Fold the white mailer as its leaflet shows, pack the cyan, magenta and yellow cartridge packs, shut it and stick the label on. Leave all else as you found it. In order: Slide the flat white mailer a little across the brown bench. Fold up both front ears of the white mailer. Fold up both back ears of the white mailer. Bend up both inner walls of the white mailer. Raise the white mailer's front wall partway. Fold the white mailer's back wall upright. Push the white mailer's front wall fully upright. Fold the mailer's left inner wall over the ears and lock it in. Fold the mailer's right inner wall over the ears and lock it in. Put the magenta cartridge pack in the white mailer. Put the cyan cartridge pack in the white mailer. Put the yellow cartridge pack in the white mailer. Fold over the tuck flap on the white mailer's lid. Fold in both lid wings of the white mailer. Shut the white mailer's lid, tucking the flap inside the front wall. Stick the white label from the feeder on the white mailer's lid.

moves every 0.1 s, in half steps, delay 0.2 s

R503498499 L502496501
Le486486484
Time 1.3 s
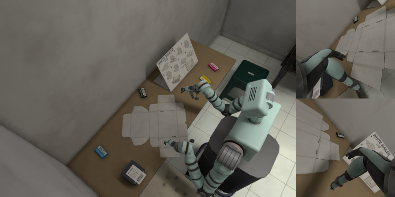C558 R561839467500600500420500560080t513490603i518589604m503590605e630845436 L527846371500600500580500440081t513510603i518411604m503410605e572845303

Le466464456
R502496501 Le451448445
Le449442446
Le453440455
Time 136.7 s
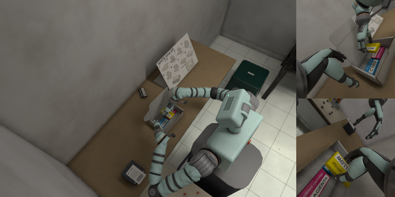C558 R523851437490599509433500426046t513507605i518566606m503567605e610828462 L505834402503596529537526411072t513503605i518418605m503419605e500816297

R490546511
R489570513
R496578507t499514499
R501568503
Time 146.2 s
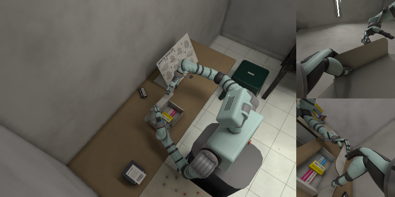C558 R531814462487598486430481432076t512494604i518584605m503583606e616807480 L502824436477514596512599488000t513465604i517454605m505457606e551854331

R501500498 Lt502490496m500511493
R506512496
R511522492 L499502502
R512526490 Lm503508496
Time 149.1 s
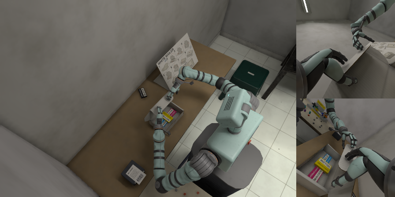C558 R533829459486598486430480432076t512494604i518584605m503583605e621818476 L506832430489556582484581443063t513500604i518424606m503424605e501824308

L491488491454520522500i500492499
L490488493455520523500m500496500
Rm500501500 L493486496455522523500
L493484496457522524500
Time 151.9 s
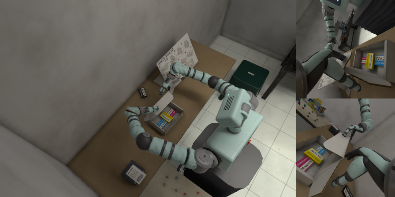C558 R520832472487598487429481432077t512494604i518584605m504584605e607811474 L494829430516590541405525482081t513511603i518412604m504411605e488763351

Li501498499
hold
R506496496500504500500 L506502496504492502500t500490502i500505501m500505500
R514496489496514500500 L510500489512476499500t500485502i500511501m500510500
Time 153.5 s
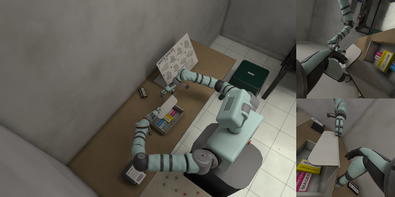C558 R523832463480596481410474464077t509494604i518584605m504584605e619822472 L501829427502578563427544448044t508484604i519427605m503429605e483770325

R499500488498500504500t509502500 L512510508505494503500t504505501i499502501m500498501
R499500493 Lt503505501
L504500502499496502500t501504500i500500501m500498500
Rt499499500 Lt501503500i500499500
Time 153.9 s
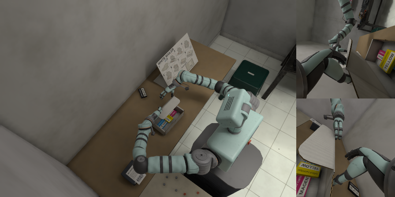C558 R522833461478595480411472464075t517497605i518584605m504584605e619823471 L503831429499575566428546447050t512490605i517428606m504427606e483775324

Rt496499500 Lt500503500
hold
Rt497499500 Lt500503500i501498500m500499500
R504498502
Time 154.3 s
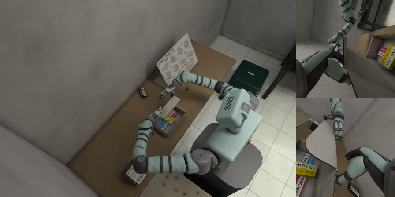C558 R522832460478595480411472464076t515496605i518584605m504584605e620823471 L503830429498575566429545446055t512494605i517427606m504426605e483774324

Rt499500500
Li501499499
hold
hold
R511476510502494510500 L493478492t500503500i500496500m500497500
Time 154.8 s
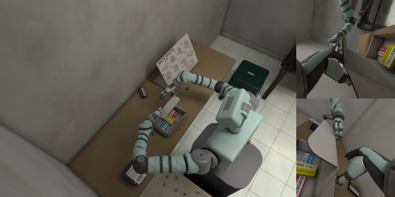C558 R522833461478595480411472464076t513495605i518584605m504584605e620823471 L503830429498575566429545446058t512496605i518426605m504426605e483774324

R519456520504486520500 L483460485t500509500i500489500m500491500
R522448524503484521500 L479452483i500488500
R522450522503484521500 L482454482501500498500i500494500
R529462510504482524500 L494468481499500493500i500501500
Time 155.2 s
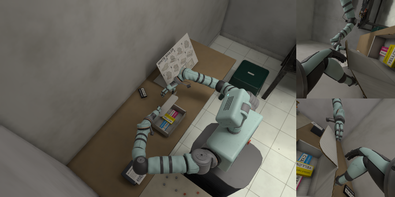C558 R525825464469593480418463457076t513495605i518584605m504584605e622822473 L499824426498575566429545446073t512503605i518415605m504419605e483769321

R535478493505480527500 L506480478498500486500
R540490477505478527500 L519490476495500479500
R545498468504478529500e529540472 L528498474494500475500
R547500463504478529500e530544466 L533500474495498473500
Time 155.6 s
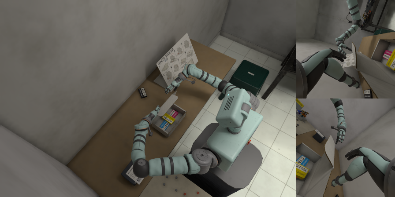C558 R532820464454586477434450444076t513495605i518584605m504584605e628825472 L500819422505577564434551445076t512505605i518416605m504417605e484766316

R544502466503478526500 L530500475494498475500
R527500477501486516500 L519498485496500485500
R509500491
hold
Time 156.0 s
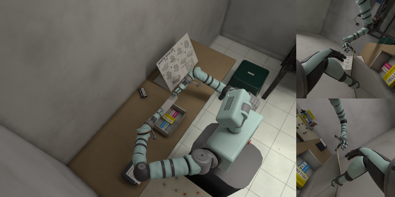C558 R540820457443577471453440435076t513495605i518584605m504584605e634833466 L506820417517577562444559442076t512505605i518416605m504417605e485767313

hold
R496510503501488512500 L496512503511510501500
R493524505500478522500 L495526506522522504500
R491530509498474526500 L491530509527526504500e494546530
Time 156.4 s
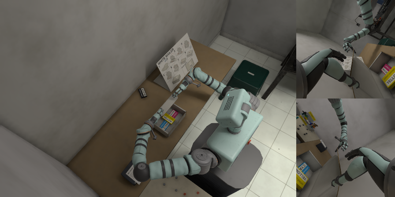C558 R539821457441575469458439433076t513495605i518584605m504584605e633834465 L506821417520575564442561446076t512505605i518416605m504417605e484769314

R488528510502476523500 L491528509522524504500
R488520505514482512500 L496520509508516515500
R491510500525490499500 L499510511495508524500
R494502499529496490500 L500504509484504528500
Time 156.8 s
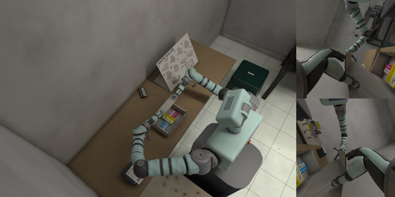C558 R536827459437567460480436425076t513495605i518584605m504584605e627834463 L504827420527567570430563466076t513505605i518416605m504417605e483777320

R491502500529500483500 L500502509478502527500
R490502502528504480500t499499500 L499502511477498524500t499501499
R492502503525506481500 L496504512478494522500i500501501
R494502504524508483500t498499500 L496504509479492521500i500502501
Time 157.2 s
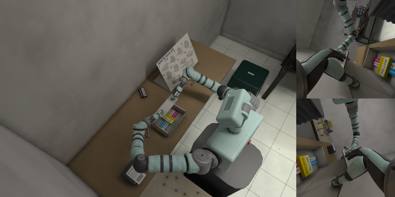C558 R534829459445580476475457413076t514496605i518584605m504584605e625829468 L503829422514580559419543460075t514504605i518415605m504417605e483768326

R495502502521508484500 L497502505481490520500
R498500499513506491500t499500500i499499501 L499500502489494513500
Rt500501500 L503498499496498504500i500503500
hold
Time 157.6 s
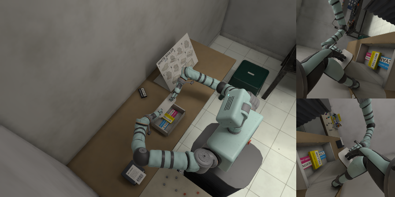C558 R533830461453588491467473410077t512494605i518584605m504584605e623825471 L502830423500587549418528451077t513505604i518416605m503415605e485759330

hold
Ri501500500
Ri501500499m500499500
R502494496508504493500 L504496500492498507500m500502501
R503484495524508483500 L508486502480492519500i500501501
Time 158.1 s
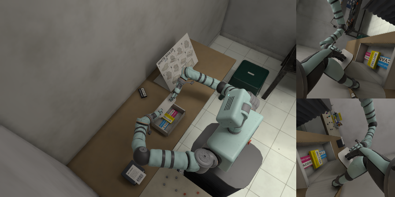C558 R533830461453588491466473410076t512495605i518584606m504584605e624825471 L502830423500588548418527450076t513505604i518417605m503415605e485759330

R504478496534512477500e485460526 L513480502471488528500
R507478495537514476500 L513478502468486533500i500499500
R506482501531500486500 L502482501481500531500
R503488513520472505500 L489490499500526522500
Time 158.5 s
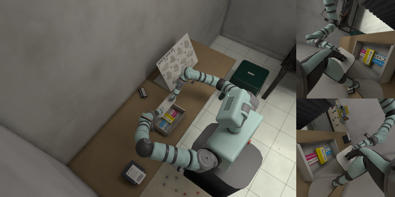C558 R534827460467593515457500410076t512495605i518584605m504584605e621817476 L503827422480593530419502441076t513505604i518418606m503416605e493740341

R497494516512454517500 L481496497513544515500
R494498517510450521500 L476500495518550513500
R496498513507462517500 L480500495515540510500m501502500
R501496507503482508500i499499501
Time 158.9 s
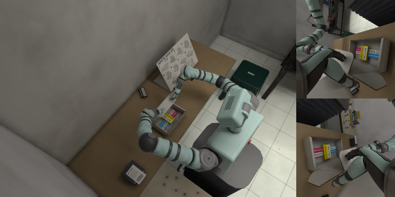C558 R533825464454588515483508402076t512495605i518584605m504583605e619815477 L500825423477588542407492465077t513505604i517415605m503416606e491742339

hold
hold
Ri500499500 Li501502501
Li501502501m500499500
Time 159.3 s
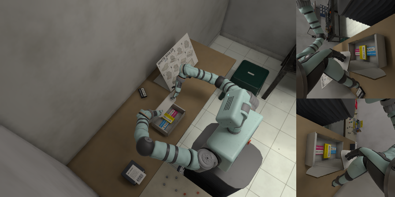C558 R533825465450586512491509401076t512495605i517584605m504583605e619815477 L499825423479586546404491472076t513505604i517415605m504418606e490744338

R500502500492500498500 L498502499501500494500
R498510504472500497500 L496512500503500472500
R499516506455500496500 L494518499504500455500i500502500
R498520508449500495500 L490522497505498449500i500502500
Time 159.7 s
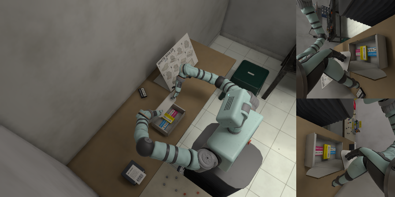C558 R533826465451587503491499400075t512495605i517583605m504583605e619816476 L499826423487587547404501472076t513505604i518416606m504417606e488748337

R499518506457506497500 L492520498504494455500
R504510497474518498500e510528485 L501512498504482473500
R507504490490528497500i501500500e521534484 L511506496501472489500m499501500
R508502484496532496500t501500500 L518504495498468495500i500502500m499501500
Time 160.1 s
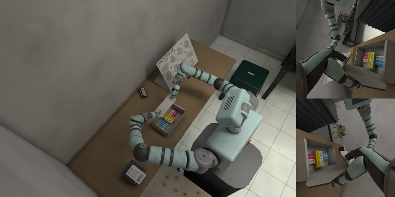C558 R533830465453586479485469406076t512495605i517584605m504583605e620820474 L498830423511586550411531467077t512505604i518416605m504415605e484762334

R504504482496532496500t502500500 L519504498496466496500t501499501
R501506480496534494500m499500500 L518506504496464496500t502499501
R499506479498534495500i499500500m499499500 L521506508497466496500t503497501m499503500
R495502479500528500500t504503501 L521504508499472497500t504495502i500499500m499504501
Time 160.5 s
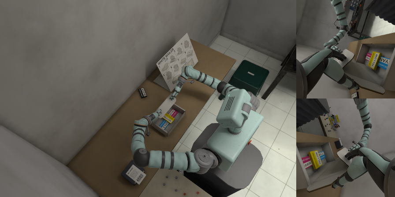C558 R534831462452587488462467414079t511492604i518584605m504585605e626826471 L501831422502587550423533446080t510509603i518418605m504414605e484761328

R493500479502522505500t504504501 L522502511502480501500i500498500m499504501
R493500479504516506500t504505501m499498501 L522502513504484504500t504494502
R493500479505512507500t503506501 L520502514506488505500
R493498479506508510500 L518500513508492506500t503494501
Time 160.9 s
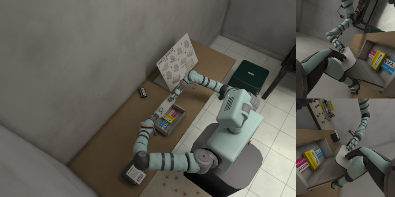C558 R533831458449586497449466421079t513492604i517584605m503584605e629831467 L505831424493586551432534435078t513508604i518416605m503417605e484763326

R492496480505504512500t502506502 L519498512510496507500t502494501m500501501
R492496485503500513500t502506502 L514498512511500505500
R495496488501498512500t501507502m501500500 L511498510512502504500t501494501
hold
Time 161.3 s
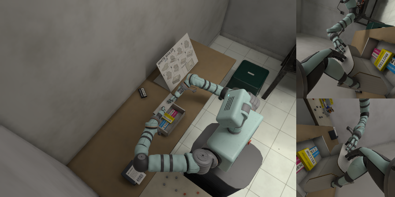C558 R531831454442582501449464422078t514493604i517584605m503583605e630835463 L508831427488581557433535435077t514506604i518416605m503418605e483769324

Rt500507501 Lt500494501m501500500
Lt499495501
Rt499506501i501500500 Lm501499500
hold
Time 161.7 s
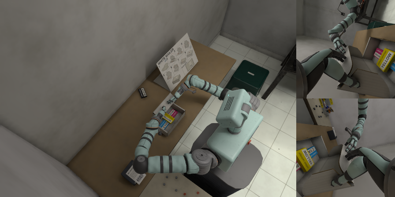C558 R530831454440580501450463422075t515495605i517584605m504583605e630836462 L509831427488580559432537436076t514505605i518416605m503417605e483772323

R499496497499500502500t498505501 Lt499497500i500503500m500502500
R497492501484502501500 L503498499502500501500t499495501i500503501m500502500
R496488507467506499500 L501500498504500502500t499492501i500505501
R497484510461508498500t499505501 Lt499491501i500505501m500503500
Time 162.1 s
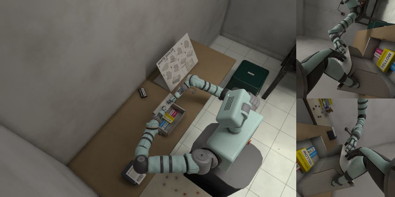C558 R530831454440580497449459424075t513495605i518584605m504583605e630836462 L509831427487579560432537436076t514506604i518417605m503417605e483772323

R496484512461510498500 L501500498501502503500
R494488513462514495500t499504501e492508489 Lt500493501i500505501
R492492512463518489500 L501500498502500501500
R491494513465522485500i499500500 Lt500493501i500505501m500502500
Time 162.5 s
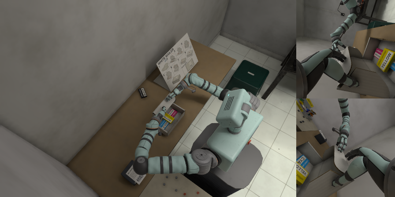C558 R529828456442578478442441444075t512495605i518584605m504583605e629837461 L509831427487578561431537438071t513502605i517418606m503419605e483773322

R491496513468522484500t501504501
R491500509478520476500
R488504505492518467500t502504500 L502498501
R487506498506508465500
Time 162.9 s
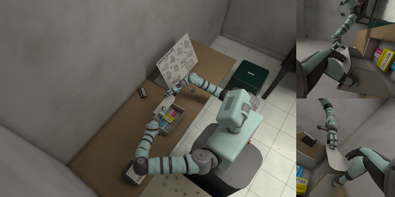C558 R527829459449580469426441468075t511496605i517584605m504583605e629836462 L508831427487578561431537438069t513501605i517419606m503420605e483774322

R489508490514498467500t502503500
R491510487519488469500
R495510487522484473500t502502501
R498504490514488485500i501498501
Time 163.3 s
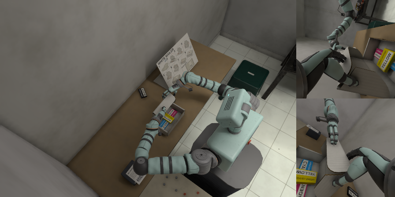C558 R525831458472593477414465463076t512496604i517585605m504583605e624826470 L508831427487578561431537438068t513501605i517420606m503421605e483774322

Ri502497501
Li500503500
Ri503497501
Rt500505501i503497501 Lm500501500
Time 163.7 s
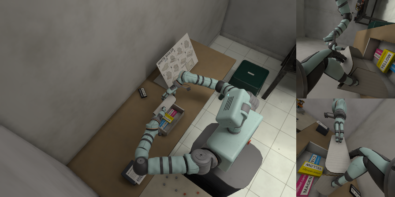C558 R525832458479596481414473457077t513494604i516585605m504583605e621823472 L509831427487578561431537438067t514500605i518421606m503421605e483774322

Li500503500
R504500493502496505500 L504500497501502503500t499494500
R508504488505490513500t500506501i502496501 L508502493503506504500
R513508482507488517500e513532478 L512506488503510508500t499496500i500502500
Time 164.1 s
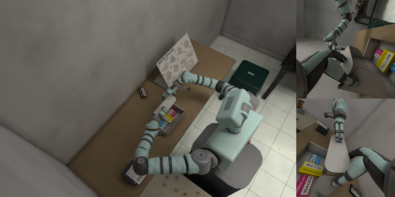C558 R525833457478596482414472456077t513494604i518584605m504583605e621823472 L509831427487578562431537438066t514500605i518421606m503421605e483774322

R518512478507488517500 L517512484504512511500t498498500i500501500
R522514478506490519500t499506501 L520518481503514513500t498500500m500499500
R525516477508490520500 L525522481501514516500i500499500
R526520475509490518500 L528528480499514520500t498500500
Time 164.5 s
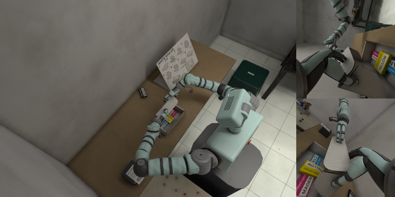C558 R529835454468593484422464449076t514494604i518583606m504583605e626830467 L512834423487575565423534446066t515500605i518421605m503420605e483776320

R529524472511488519500i502498500 L530536479498514521500t498500500
R527526473510488521500t499507501 L529538481497512523500
R523526476509488518500 L525538486497510523500
R520526478510488516500 L523538489495508524500
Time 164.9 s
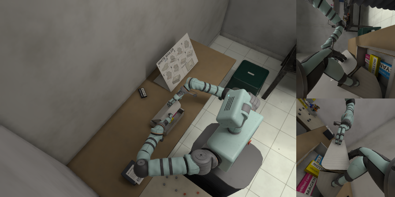C558 R534840449456589488431458440076t513494604i518582605m504583605e634837461 L519841418482573566414521454071t515503604i518421605m503418605e483777320

R520526478511488514500 L522538491495506524500
R515518483508492511500t499507502i502500501 L514528494496502518500t498495501
R507506490504496506500 L508510497498500508500t498494501i500501500m500503501
Ri502500500 Lt498493501
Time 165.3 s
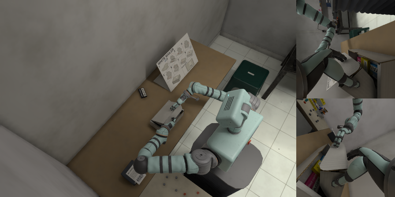C558 R538845445448585491440456433076t513494604i518582605m504583605e640842455 L522849416474571565410506457073t515505604i518421605m503418605e483778325

Lt498491501i500503500
Rt500508501 L499498502t498492501i500502500
Ri501499500 Li500501500
Lt498495500i500499500
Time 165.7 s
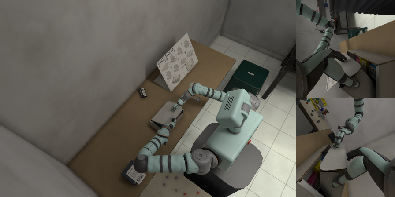C558 R538846445448585490441456433076t512494605i518584605m504583605e640842455 L523849416474571565410506457070t514503604i518423605m504419605e483778326

Lt498496500i500498500
hold
Lt498497501m500501500
R503502495504498502500t501507501 L503504504497496505500i500499500
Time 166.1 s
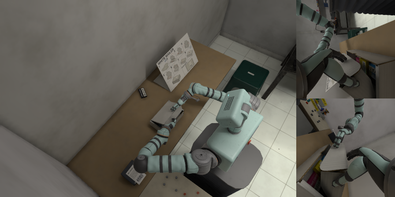C558 R538846445448585490441456433075t512495604i518584605m504583605e640842455 L523849416474571565410506457070t514503604i518421605m504419605e483778326

R504506491504498504500 L505512503495492511500t498497501
R507508490504500504500 L507514504496490513500
R507510490506500505500 L507514504496490513500t498493501i500501501m500502501
R507512490506498505500 L508516502496494512500t499489501i500504500m499504500
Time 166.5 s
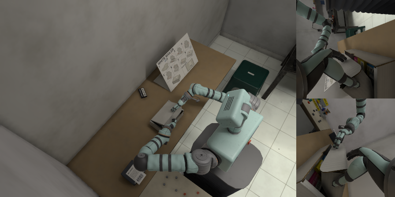C558 R538847444446584492442457431075t512495604i518583605m504583605e641843453 L523851416467571562412499453074t514506604i518421605m504418605e483777329

R507514490506494505500 L507516499497498510500t498486501i500505500
R507514490506494505500i501500501e504510482 L505518498498502508500t498484501i500506500m499506500
R506514492506494505500t502507502 L505518498499502506500t498488501i500502500m500505500
R504510493504496504500 L505510498500502504500t498492501i500499500m500504501
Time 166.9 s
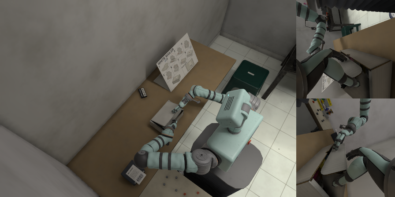C558 R540851443443582494445457428076t512495604i517584605m504583605e643845450 L524856416461570560412493452068t515502604i518425606m504418605e483780332

Lt497495501i500497500m500503501
Ri502498500 Lt497496501i500496500m500502501
Ri502497500 Lt497496501i500497500
Lt497496501i500497500
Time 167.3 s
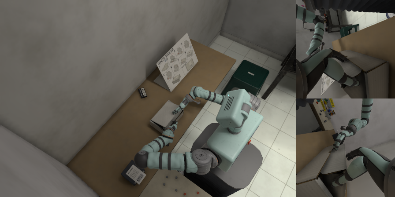C558 R540852443442581495447457427077t513494605i517585605m504583605e644845449 L524857415461569561412492453069t516503604i518424606m504420605e483781332

Rt501508501 Lm499501500
Ri502496501
Lt497492501i500501500
Rt500507501 Lt497488501i500504500m499503500
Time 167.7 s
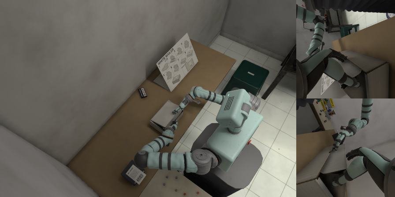C558 R540852443442581495447457427076t513495604i517585605m504583605e644846449 L524857415461569561412492453072t516505604i518421606m504420605e483781332

Lt497487501
Lt497489501
Ri503496501 Lt497492501
Lt497494501i500498500m499503501
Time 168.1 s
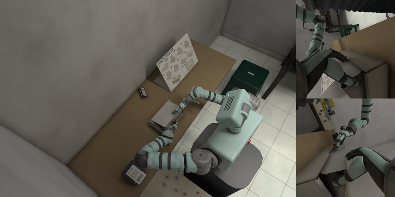C558 R540852443442581494447457427076t513495604i517584605m504583605e644846449 L524857415461569561412491453068t516502604i518425606m504419605e483781333

R504498496502506492500t499501501i503502501m500506500 L496498496502504501500t497496501m499502501
R510496494503514481500t499500501i503503500 L485498481504512502500i500497500
R512496493505518476500t499499500i503503500 L477496471503514499500t497497500
R512496493506520474500t499500500i502500500m500502500 L476494468500510496500t498495500i500501500m500504500
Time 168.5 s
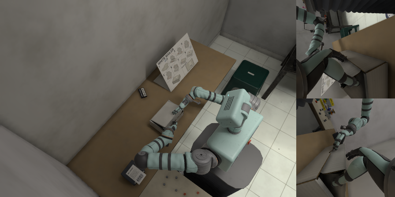C558 R541852442447585498441461429080t513493604i518588604m504587606e644845450 L523857413464568563410492457069t515501605i518423606m504418606e483781329

R511500492513514473500t500499500 L481486475492496485500t499491500i500504500m500504499
R510508494523504471500t500497499e473486523 L486474484485478472500t499503499i500497499m500499499
R509514495528498474500t500497499 L490468488479470465500m500498500
R506514496527496477500i501500500 L490468488480468463500m500498500
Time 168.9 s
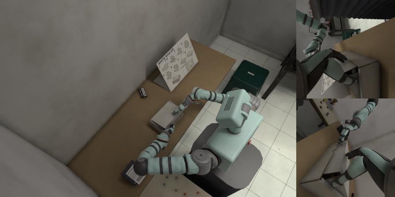C558 R544853441466593512428482433080t512492604i519588604m504589606e641842454 L519855407471576558411501454060t513495605i518424606m504421605e483776322

R504508497516496486500i500501500 L495478493487478476500t500503500
hold
Ri499501500
Ri499501500 L503496499500500500500
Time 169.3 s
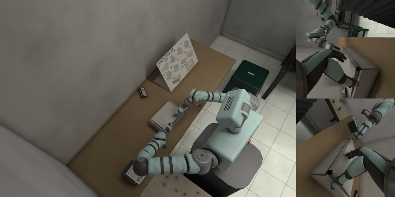C558 R544856441476594523428499430080t512490603i519588605m504589606e637840457 L517851406477585547420511441070t512502604i518419605m504419605e483770321

R503502499506500496500 L498488495495490488500
R502508496513498491500 L492476489485474472500
R500510496516496490500 L490474488481472471500
R501508498512498493500 L495482493487482480500
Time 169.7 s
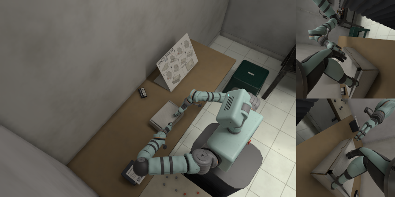C558 R545857441478594528429504430080t512490603i518590604m504589606e636840458 L517849404482590540428515433070t513502604i518419605m504419605e484767320

R501498498507498495500 L499490497495492491500
R501482498
R503464499500500500500
R503450499496500503500
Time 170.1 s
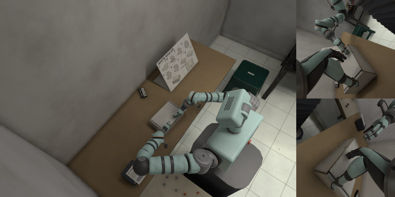C558 R545856441482593533430512429080t512490603i518590604m504589606e633838459 L516847403488593533435518426070t513502604i518419605m504419605e484764320

R503458499
R502478501
Re496502496
hold
